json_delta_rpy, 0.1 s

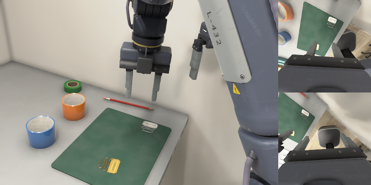R 442 62 211, 0 0 -100, 0 -100 0, 110. L 467 240 152, -1 0 -100, -40 -92 0, 52. Camera -31 448 486, 79 -32 -52, -32 -94 9

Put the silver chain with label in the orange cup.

{"left": {"position": {"x": 6.2, "y": -9.6, "z": -19.4}, "rotation": {"roll": -0.5, "pitch": 0.1, "yaw": -2.1}}}
